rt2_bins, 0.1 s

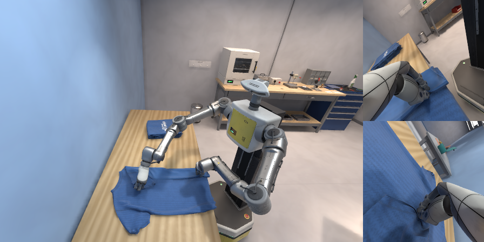R 834 -58 30, 32 -13 -94, 37 93 0, 0, tips 18 47 134, 26 55 135, 7 61 136, -11 60 132. L 402 5 27, 0 0 -100, 37 93 0, 0, tips 17 -44 134, 25 -58 136, 7 -58 136, -11 -60 133. Base. Camera 957 674 963, -41 -76 -50, -90 43 7

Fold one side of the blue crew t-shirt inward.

0 128 128 128 128 128 128 164 128 126 128 127 131 127 127 134 127 128 132 128 128 128 129 128 128 128 159 127 131 128 128 124 128 126 126 128 128 129 128 128 128 128
